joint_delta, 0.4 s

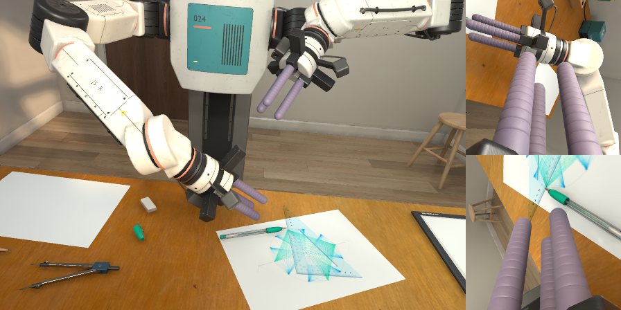R joints 93 17 67 70 140 61 -73, 635 132 60, -25 75 -62, 92 -2 -39, 24. L joints 128 69 62 134 59 48 -54, 584 139 251, 66 -46 -60, 54 -26 80, 27. Torso joints 619. Camera 1175 85 463, -88 -1 -47, -5 100 7

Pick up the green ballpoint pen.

R482465505465498495503500
